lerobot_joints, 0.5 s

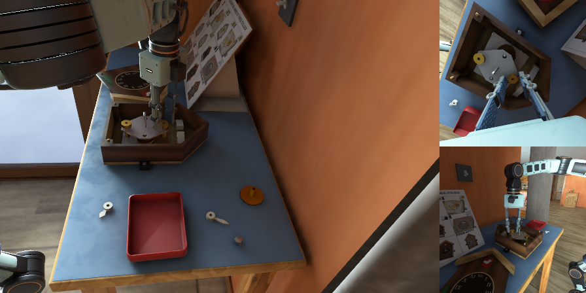R joints 16 75 76 86 -74 78 118, 545 232 71, 0 0 -100, 79 62 -1, 34. Torso joints 358. Camera 426 -377 540, 32 68 -66, 94 -32 13
{"j1.pos": 16.4, "j2.pos": 75.4, "j3.pos": 76.3, "j4.pos": 85.8, "j5.pos": -73.9, "j6.pos": 78.2, "j7.pos": 117.7, "grip.pos": 25, "t1.pos": 358.4}

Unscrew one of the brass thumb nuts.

{"j1.pos": 16.1, "j2.pos": 74.0, "j3.pos": 74.7, "j4.pos": 86.2, "j5.pos": -72.7, "j6.pos": 76.6, "j7.pos": 142.9, "grip.pos": 1, "t1.pos": 358.3}
